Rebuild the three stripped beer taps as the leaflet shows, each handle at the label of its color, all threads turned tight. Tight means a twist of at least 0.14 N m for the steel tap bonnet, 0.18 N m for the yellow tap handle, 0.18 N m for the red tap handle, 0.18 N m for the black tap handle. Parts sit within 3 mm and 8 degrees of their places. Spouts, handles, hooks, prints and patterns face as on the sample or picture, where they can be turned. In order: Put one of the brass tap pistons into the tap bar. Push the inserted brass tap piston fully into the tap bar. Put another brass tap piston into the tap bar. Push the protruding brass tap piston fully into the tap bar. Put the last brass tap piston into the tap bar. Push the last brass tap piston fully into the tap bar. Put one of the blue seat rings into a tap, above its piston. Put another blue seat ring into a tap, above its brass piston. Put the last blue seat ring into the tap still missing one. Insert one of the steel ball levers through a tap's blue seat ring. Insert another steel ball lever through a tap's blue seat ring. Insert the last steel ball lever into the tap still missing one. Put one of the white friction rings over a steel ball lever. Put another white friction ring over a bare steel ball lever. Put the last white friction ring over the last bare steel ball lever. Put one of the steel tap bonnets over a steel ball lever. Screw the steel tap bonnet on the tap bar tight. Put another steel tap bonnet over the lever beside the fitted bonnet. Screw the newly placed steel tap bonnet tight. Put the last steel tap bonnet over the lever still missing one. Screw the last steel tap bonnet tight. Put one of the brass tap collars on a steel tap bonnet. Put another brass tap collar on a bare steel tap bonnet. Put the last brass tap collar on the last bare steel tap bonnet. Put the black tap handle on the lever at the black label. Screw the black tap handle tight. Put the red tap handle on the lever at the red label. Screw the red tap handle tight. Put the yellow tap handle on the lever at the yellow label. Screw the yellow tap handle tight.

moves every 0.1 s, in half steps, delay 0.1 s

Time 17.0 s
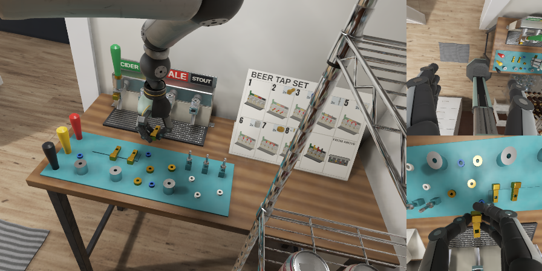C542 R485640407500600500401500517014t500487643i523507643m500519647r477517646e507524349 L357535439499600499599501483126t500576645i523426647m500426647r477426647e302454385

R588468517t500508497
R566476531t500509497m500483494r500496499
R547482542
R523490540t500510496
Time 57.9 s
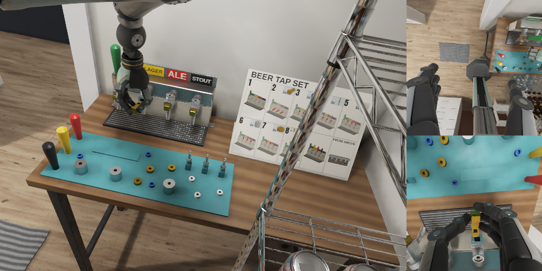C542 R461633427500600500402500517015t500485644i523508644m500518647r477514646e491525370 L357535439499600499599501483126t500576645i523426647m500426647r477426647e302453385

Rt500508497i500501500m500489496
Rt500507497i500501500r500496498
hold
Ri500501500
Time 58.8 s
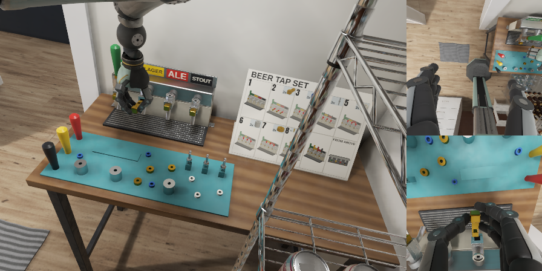C542 R461633427500600500402500518015t500485644i523509644m500518647r477514646e491525370 L357535439499600499599501483126t500576645i523426647m500426647r477426647e302453385

hold
Rt500508497i500499500m500488496r500495498
R498498499t500507498i500501500r500496499
R501500503502496501500t500506498m500490497
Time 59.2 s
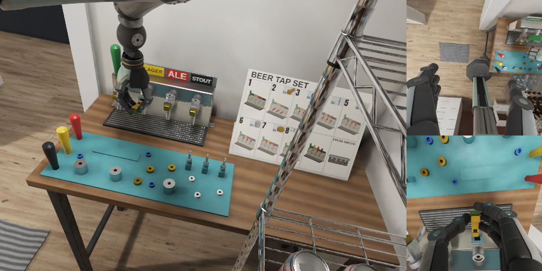C542 R461633427500600500402500518015t500485644i523508644m500517647r477514646e491525370 L357535439499600499599501483126t500576645i523426647m500426647r477426647e302453385

R502502508502492504500i500502501m500489496
R502504508502490504500t500506498m500490497r500497499
R499504509502492504500t500505498i500502501m500491497e490498510
R500502507502496501500m500492497r500498499
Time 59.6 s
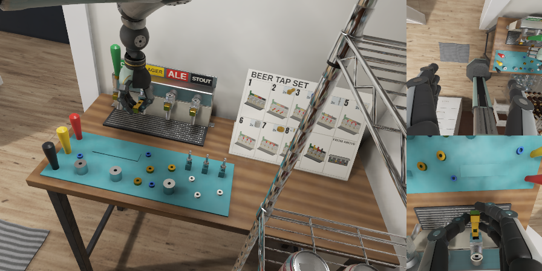C542 R462635429497600501401497512015t500484645i523510645m500517647r477514646e491525370 L357535439499600499599501483126t500576645i523426647m500426647r477426647e302453385

R500498507t500504498
R499500504m500491497
R499500504t500505498
R499498504t500508498m500491497r500497499
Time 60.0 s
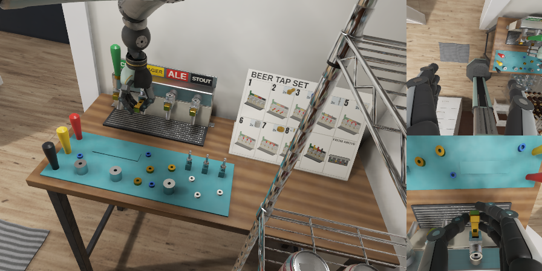C542 R462635431497600501401497511016t500483645i523510645m500517647r477513646e490525372 L357535439499600499599501483126t500576645i523426647m500426647r477426647e302454385

R499498504t500509497i500499499m500491497
R499498504
R501498503m500490496
Rt500508497
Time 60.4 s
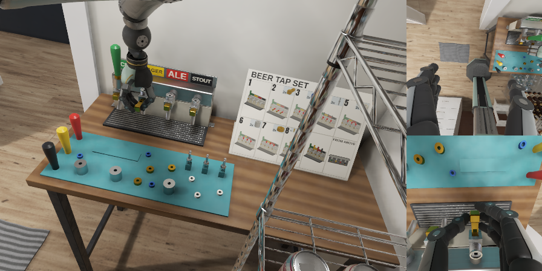C542 R462635433497600501401497511015t500484645i523509644m500517647r477513646e489525372 L357535439499600499599501483126t500576645i523426647m500426647r477426647e302453385

hold
hold
R501498503
R500498507
R500496507
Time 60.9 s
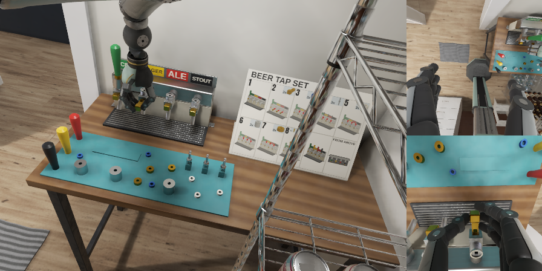C542 R463635434497600502401497511015t500484645i523509644m500517647r477514646e488525373 L357535439499600499599501483126t500576645i523426647m500426647r477426647e302454385

R499496504
R499498504
hold
hold
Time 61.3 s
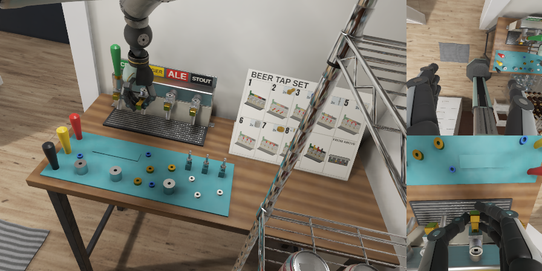C542 R463635435497600501401497511015t500484645i523509644m500517647r477513646e487525374 L357535439499600499599501483126t500576645i523426647m500426647r477426647e302454385

hold
Rt500485500i500493499m500512500r500511500
Rt500481499m500510499r500509498
Rm500510499r500508498
Rt500491500m500509500r500513500
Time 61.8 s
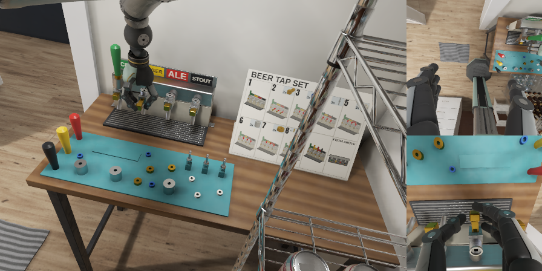C542 R463635435497600501401497511035t500472644i523504644m500524646r477520645e487525374 L357535439499600499599501483126t500576645i523426647m500426647r477426647e302453385

Rt500501501m500505501r500514502
Rt500504501m500502501r500511502
Rt500505500
Rt500503500
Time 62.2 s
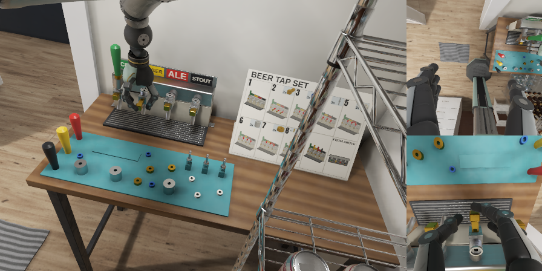C542 R463635435497600501401497511042t500470645i523502643m500530647r477534646e487525374 L357535439499600499599501483126t500576645i523426647m500426647r477426647e302454385

hold
hold
R501498513
R505498525
R504498529
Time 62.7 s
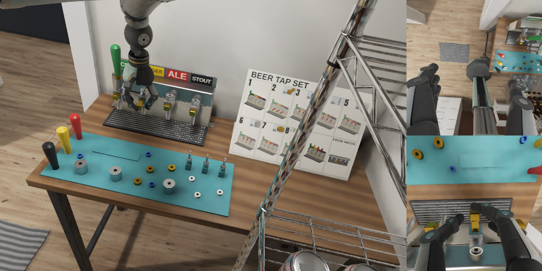C542 R463635436497600501401497511040t500472645i523502643m500530647r477534646e486525374 L357535439499600499599501483126t500576645i523426647m500426647r477426647e302454385

R502498528i500500499
R503498521
R501498513
hold
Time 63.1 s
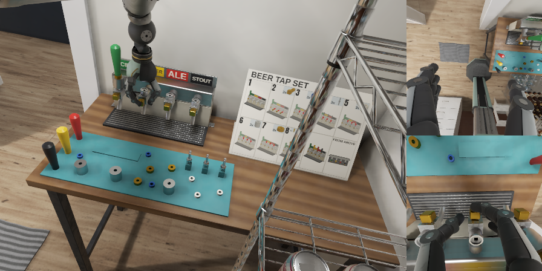C542 R464635443497600501401497511040t500472645i523502643m500530647r477534646e482526378 L356535439499600499599501483126t500576645i523426647m500426647r477426647e302454385

hold
Ri500501501
hold
Ri500501501
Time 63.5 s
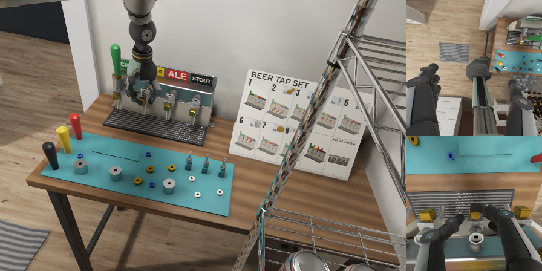C542 R464635443497600501401497511040t500472645i523503643m500530647r477534646e481527378 L357535439499600499599501483126t500576645i523426647m500426647r477426647e302453384

Ri500500501
R498498496t500499500i500520504m500498500r500493500
R496496488t500496500i500530503m500501500r500497500
R496496478t500492500i500536501m500505500r500501500
R495496472t500489500i500523500m500509500r500507500
R496496471t500488500i500514500m500511500r500510500
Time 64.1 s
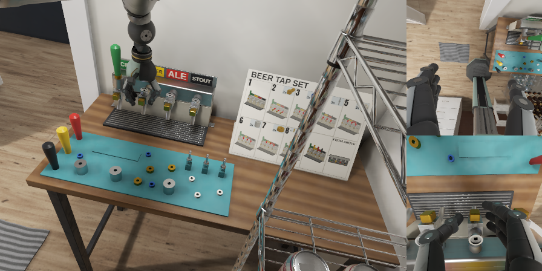C542 R464635441497600501401497511046t500467645i523533647m500532647r477532646e484526376 L356535439499600499599501483126t500576645i523426647m500426647r477426647e302454385

R494496469t500488500i500509500m500512500r500511500
R491498467t500487500i500509500m500512500r500512500
R489498466500498500500t500487500i500510500m500512500r500512500
R489498463t500487500i500511500m500512500r500512500
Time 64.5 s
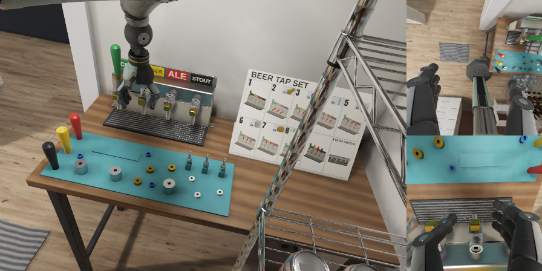C542 R462635434497600502401497511074t500454645i523546647m500545647r477545647e489525372 L357535439499600499599501483126t500576645i523426647m500426647r477426647e302454385

R487498462500498500500t500487500i500511500m500512500r500512500
R487500462501496498500t500487500i500512500m500512500r500512500
R480504465502492497500t500486500i500512500m500511500r500511500e505496496
R473508465502490497500t500488500i500512500m500511500r500511500
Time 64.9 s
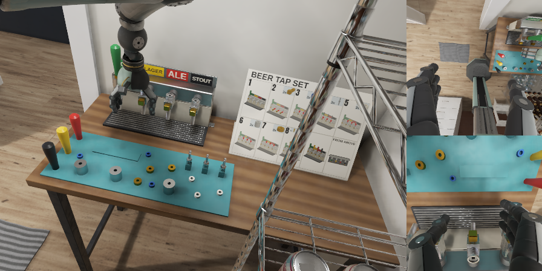C542 R460635427498600502400498508103t500439645i523560647m500560647r477560647e492525369 L357535439499600499599501483126t500576645i523426647m500426647r477426647e302454385

R469508467501490496500t500488500i500510500m500511500r500510500
R470510465501490496500t500494501i500508500m500508500r500509500
R469510467502488497500t500494500
R470510465502488497500i500502500m500501500r500502500
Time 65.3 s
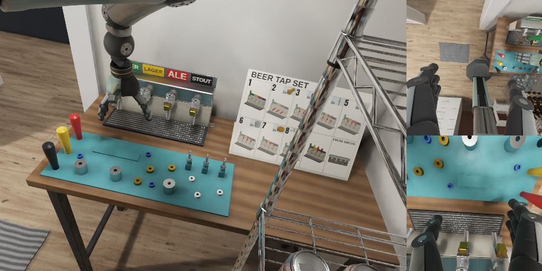C542 R454637421501600503400501501126t500427646i523572647m500573647r477572647e492525369 L356535439499600499599501483126t500576645i523426647m500426647r477426647e302454384

R472510466502490497500t500498499
R469512467502490497500
R470514470502490497500
R472516474502490497500
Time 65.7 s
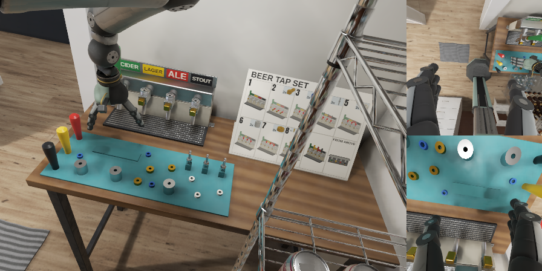C542 R448640414503600505400504493126t500425645i523574647m500574647r477574647e492527369 L357535439499600499599501483126t500576645i523426647m500426647r477426647e302454384

R474520478
R476524479503494499500
R479526481503494499500e486514510
R480526484501496498500
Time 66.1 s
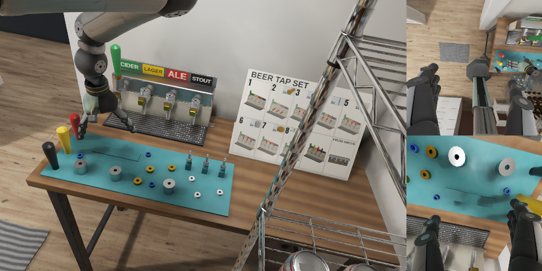C542 R443645409504600507401505487126t500424645i523574647m500573647r477574647e490530370 L356535439499600499599501483126t500576645i523426647m500426647r477426647e302454384

R481524489501498498500
R484524492
R488522497
R491524496
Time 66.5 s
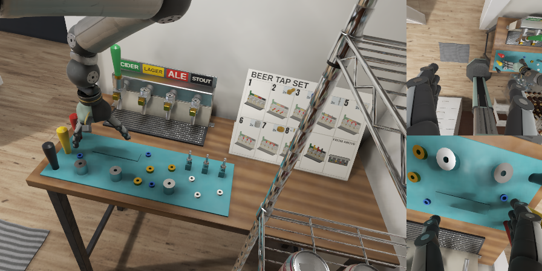C542 R438651407505600508401506485126t500424645i523574647m500573647r477574647e486535373 L356535439499600499599501483126t500576645i523426647m500426647r477426647e302454385

R491522496
R491518496
R493514495
R495510497
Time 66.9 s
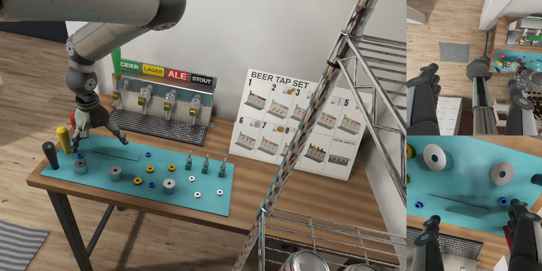C542 R437656406505600508401506485126t500424645i523574647m500573647r477574647e484538374 L356535439499600499599501483126t500576645i523426647m500426647r477426647e302454385

R494508498
R494508498
R497506498
hold
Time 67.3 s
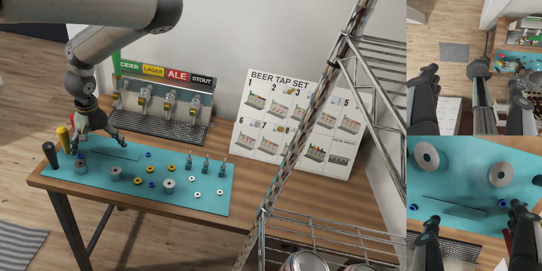C542 R436658406505600508401506485126t500424645i523574647m500573647r477574647e483539374 L356535439499600499599501483126t500576645i523426647m500426647r477426647e302454385

hold
hold
hold
R497512498
R495524497500498500500
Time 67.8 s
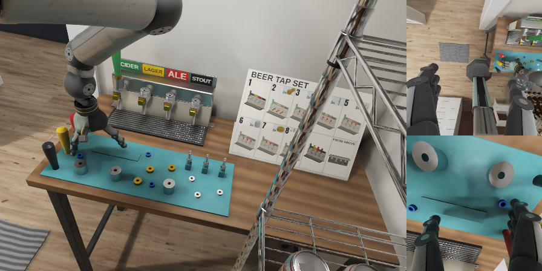C542 R436659406505600508401506485126t500424645i523574647m500573647r477574647e483540374 L356535439499600499599501483126t500576645i523426647m500426647r477426647e302454385

R497522498
R503512499
R508504498
R512500496
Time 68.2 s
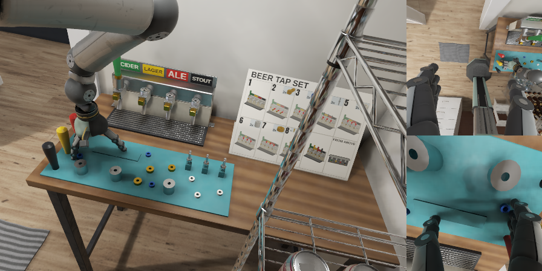C542 R436664406505600508401506484126t500424645i523574647m500573647r477574647e482542374 L356535439499600499599501483126t500576645i523426647m500426647r477426647e302454385

R518498495
R524498497e511490495
R528498498500498500500
R531498494500496500500
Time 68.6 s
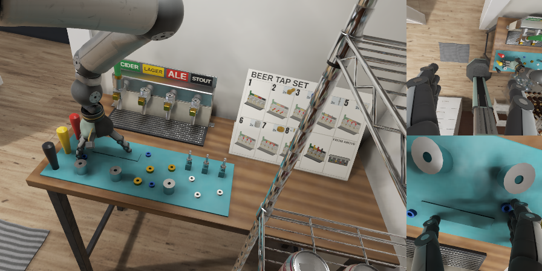C542 R441663406505600508402506484126t500424645i523574647m500573647r477574647e485541372 L356535439499600499599501483126t500576645i523426647m500426647r477426647e302454385

R532498493
R532498493500498500500
R533498491500502500500
R533498491500508500500
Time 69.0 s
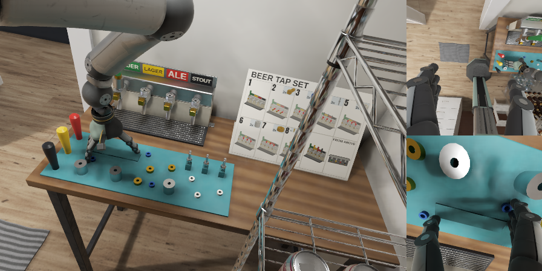C542 R447663405505600508402506483126t500424645i523574647m500573647r477574647e488540370 L357535439499600499599501483126t500576645i523426647m500426647r477426647e302454385

R531498490500512500500
R528498490500516500500
R526498491500516500500
R523498491501514498500
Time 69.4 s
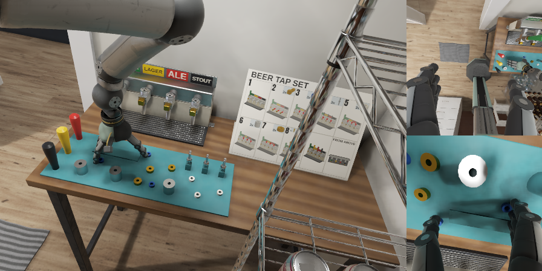C542 R454663403505600507400506492126t500424645i523574647m500573647r477574647e493539365 L357535439499600499599501483126t500576645i523426647m500426647r477426647e302454385

R517498492501510498500
R509496494
R501488496500502500500
R494478498499502502500
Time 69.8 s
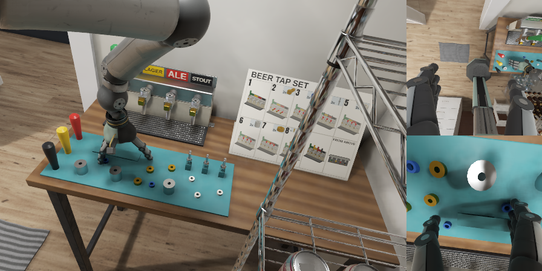C542 R458662402506600507400506498126t500424645i523574647m500573647r477574647e495539363 L357535439499600499599501483126t500576645i523426647m500426647r477426647e302454385

R491474499495504504500e500480507
R492472497490506508500e501480506
R495476497490506508500
R498484499494506505500
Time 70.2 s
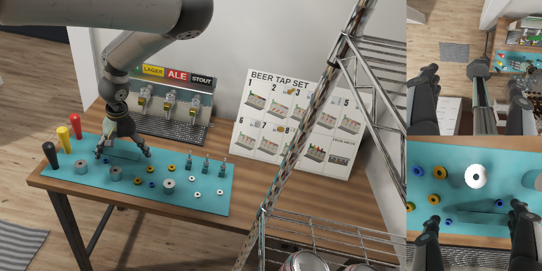C542 R456658401502600502400502501126t500424645i523574647m500573647r477574647e496536363 L356535439499600499599501483126t500576645i523426647m500426647r477426647e302454385

hold
hold
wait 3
Ri500502499r500502499
Ri500509496r500509496
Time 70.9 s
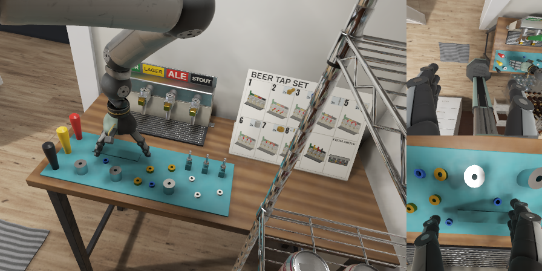C542 R456656401500600501400500503126t500424645i523574647m500573647r477574647e496535363 L357535439499600499599501483126t500576645i523426647m500426647r477426647e302454385

Ri500517491r500517491
Ri500519489r500519489
Ri500517489r500517489
Ri500513491r500513491
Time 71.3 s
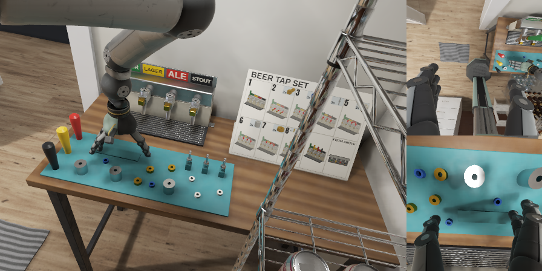C542 R456657401500600501400500503126t500424645i523591638m500573647r477591638e496535363 L357535439499600499599501483126t500576645i523426647m500426647r477426647e302454385

Ri500509493r500509493
hold
hold
R493498495500502500500t500504500m500497499
R489500495t500507500m500494499
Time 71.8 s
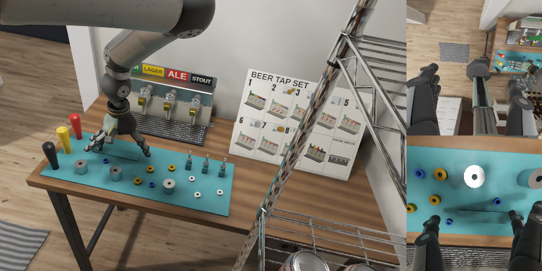C542 R456657401500600501400500503126t500424645i523602629m500573647r477602629e496535363 L357535439499600499599501483126t500576645i523426647m500426647r477426647e302454385

R486502495500502500500t500510500m500491499
R488502497500504500500t500510500m500490500
R488502497t500510500m500490500
R487502498500504500500t500508500m500490500
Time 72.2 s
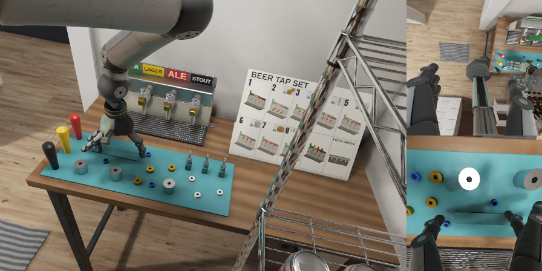C542 R454657401500600500400500506112t500434645i523603629m500563647r477603629e496536363 L357535439499600499599501483126t500576645i523426647m500426647r477426647e302454385

R485502497t500507500m500489500
R486502495500502500500t500506499m500489500
R487502494500504500500t500506499m500488498
R489502495500504500500t500507499m500488493
